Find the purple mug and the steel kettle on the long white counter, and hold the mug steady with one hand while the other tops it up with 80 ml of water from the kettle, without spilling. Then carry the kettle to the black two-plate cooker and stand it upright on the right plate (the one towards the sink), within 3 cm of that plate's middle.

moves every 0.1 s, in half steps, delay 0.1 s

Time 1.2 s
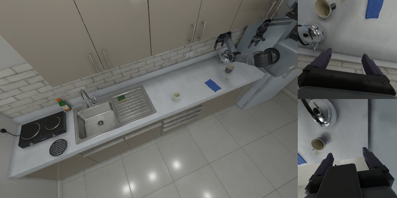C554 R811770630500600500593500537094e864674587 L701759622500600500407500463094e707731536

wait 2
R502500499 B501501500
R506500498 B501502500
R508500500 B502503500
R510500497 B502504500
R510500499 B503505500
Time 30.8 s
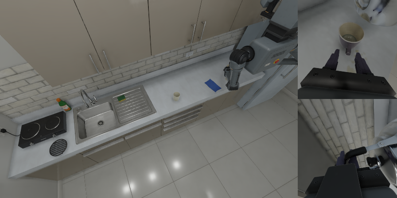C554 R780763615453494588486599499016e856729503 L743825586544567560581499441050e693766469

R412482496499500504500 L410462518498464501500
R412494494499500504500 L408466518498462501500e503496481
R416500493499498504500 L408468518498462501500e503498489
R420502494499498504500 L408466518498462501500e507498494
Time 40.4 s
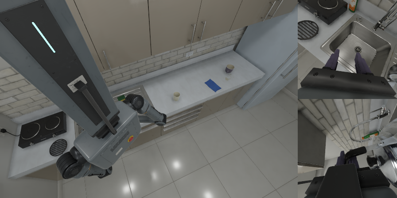C554 R372761428417493555484598489016e504756378 L323796384446572545564500577050e396767287

B537564499
B536563499
B535562500
B535561500
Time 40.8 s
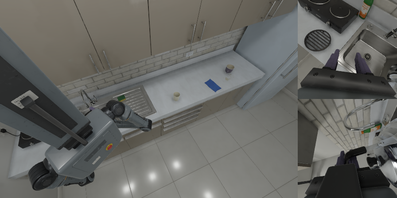C554 R341761417417492555484598489016e473757366 L292796372447572545564500577050e365767276

B535560499
B534559499
B533557500
B532556500
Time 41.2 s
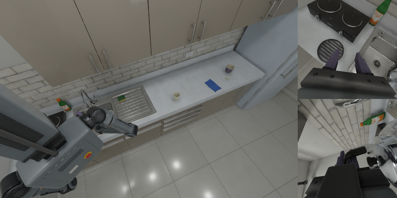C554 R312761406417492555484598489016e444756356 L263796362447572545564500577050e336767265

B531554499
B529551499
B528549500
B527547500
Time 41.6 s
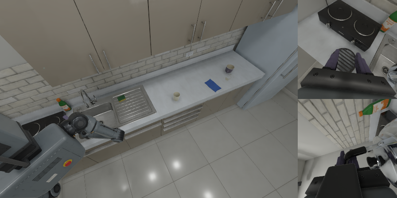C554 R286761396417492555484598489016e418757346 L236796352447572545564500576050e310767255

B525544500
B524541500
B522538500
B520535499
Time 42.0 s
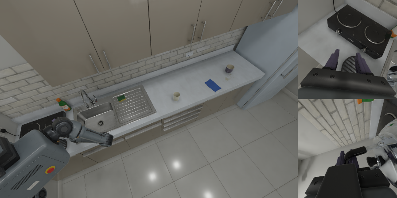C554 R264761388417492555484598489016e396757338 L215796344447572545564500576050e288767247

B518532499
B516528500
B514524500
B512521500
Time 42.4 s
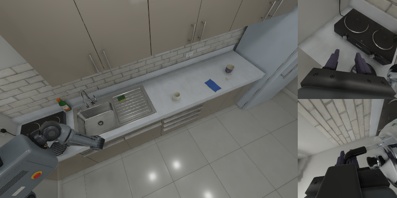C554 R249761383417493555484598489016e380757332 L199796339447572545565500576050e272767242

B510518500
B508514500
B506510500
B504506500
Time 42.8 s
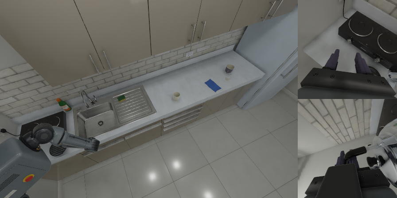C554 R240761380417493555484598489016e372757329 L190796336447572545565500576050e263767239

hold
hold
hold
R488500518
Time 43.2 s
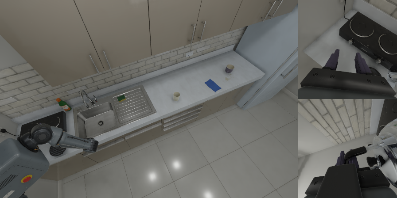C554 R238761379417493555484598489016e370757328 L189796335447572545565500576050e262767238

R474504534
R462506551500498500500
R456510561
R450512569500498500500
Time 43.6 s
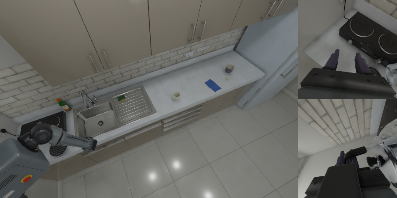C554 R233762386417492555484598489016e365759332 L189796335447572545565500576050e262767238

R445514574
R444514577498498501500
R446514576498498499500e443508557
R449512573499498498500
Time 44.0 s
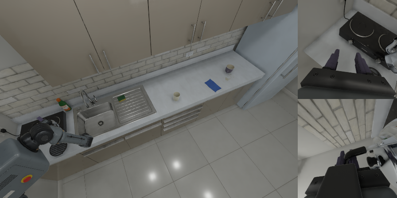C554 R221766402416492554483598489016e351763342 L189796335447572545565500576050e262767238

R452510569499498498500
R456512561
R462514553
R469518546
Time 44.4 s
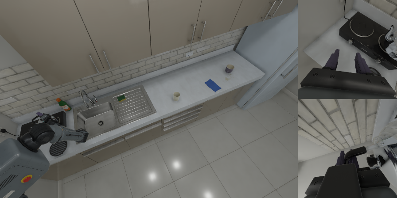C554 R210769416415492552484598489016e339764352 L189796335447572545565500576050e262767238

R474524536498498501500
R483528523
R491528513
R495524505
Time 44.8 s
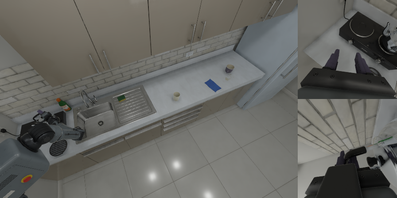C554 R204775424415492552484598488016e330764356 L189796335447572545565500576050e262767238

R499518504
R499506502
hold
hold
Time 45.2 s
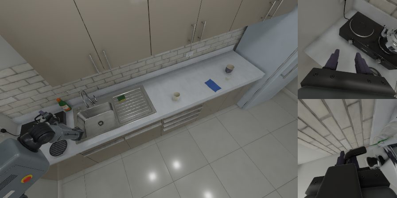C554 R204779425415493552484598488016e328764355 L189796335447572545565500576050e262767238

hold
hold
hold
hold
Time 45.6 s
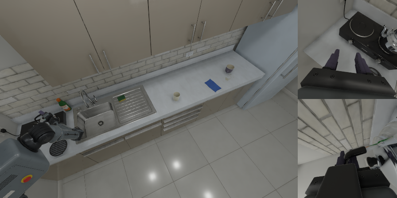C554 R204779425415493552485598488016e328764355 L189796335447572545565500576050e262767238

R498496501
hold
hold
hold
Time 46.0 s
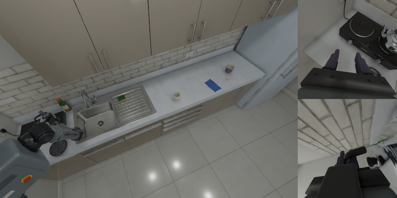C554 R203779425415493552485598488016e328764355 L189796335447572545565500576050e262767238

R499498502500500500532
hold
hold
hold
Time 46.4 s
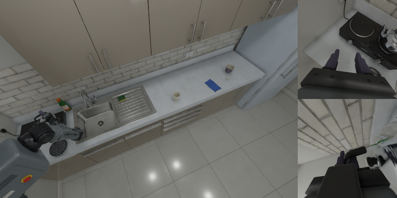C554 R203779425415493552485598489016e328764355 L189796335447572545565500576050e262767238

hold
hold
R512506491
R532506479
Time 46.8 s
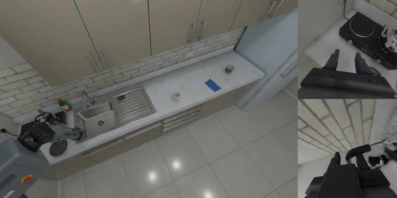C554 R203779425415493552485598488048e328764355 L189796335447572545565500576050e262767238

R553504467e557500483
R567504457e573496479
R571500456
R565494458
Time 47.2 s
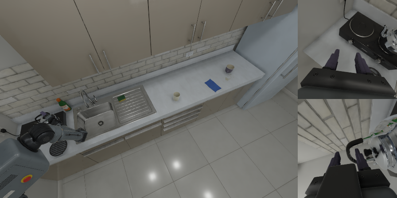C554 R214780419415493552485598488048e340764352 L189796335447572545565500576050e262767238

R557488464
R546488471
R532492481
hold
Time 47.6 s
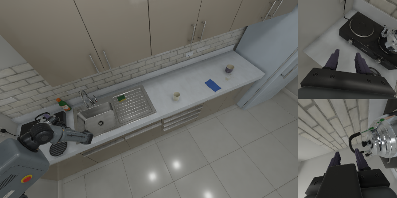C554 R227778411415493552485598488048e354762346 L189796335447572545565500576050e262767238

R501498498
hold
hold
hold
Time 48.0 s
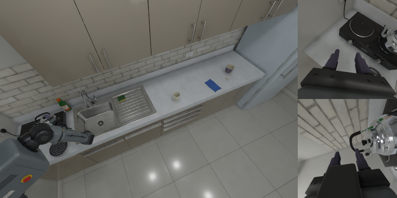C554 R229778409415493552485598488048e356761345 L189796335447572545565500576050e262767238

hold
R500502500
hold
hold
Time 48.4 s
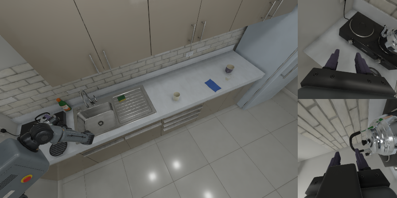C554 R229778409415493552485598488048e356761345 L189796335447572545565500576050e262767238

hold
hold
hold
hold
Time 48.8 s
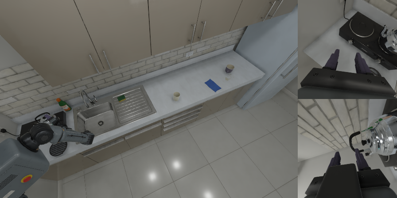C554 R229778409415493552485598488048e356761345 L189796335447572545565500576050e262767238

hold
hold
hold
hold
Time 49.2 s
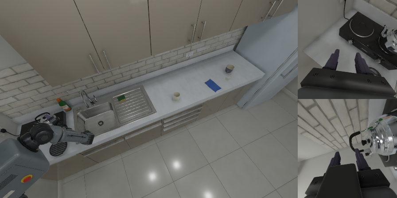C554 R229778409415493552485598488048e356761345 L189796335447572545565500576050e262767238

hold
hold
hold
hold
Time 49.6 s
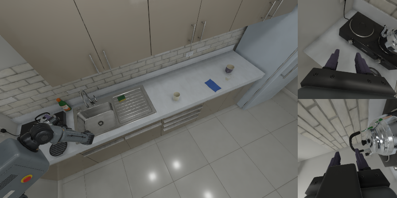C554 R229778409415493552485598488048e356761345 L189796335447572545565500576050e262767238

hold
hold
hold
hold
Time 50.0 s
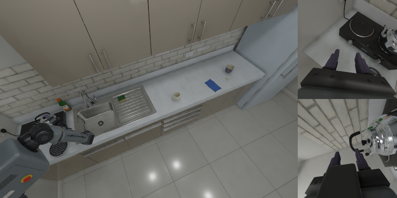C554 R229778409415493552485598488048e356761345 L189796335447572545565500576050e262767238

done
